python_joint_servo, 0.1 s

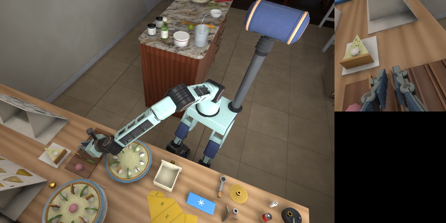R joints 2 54 -25 74 136 -38 96, 665 -387 71, 18 -77 -61, -97 -23 0, 14. Torso joints 300. Base. Camera 806 234 979, -51 -35 -78, -60 80 3
arm.servo_j([0.032, 0.938, -0.438, 1.285, 2.366, -0.659, 1.673])
arm.gripper.move(0.014)
torso.move(0.300)
base.move(0.000, 0.000, 0.000)

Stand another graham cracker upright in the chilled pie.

arm.servo_j([0.029, 0.956, -0.443, 1.290, 2.358, -0.642, 1.695])
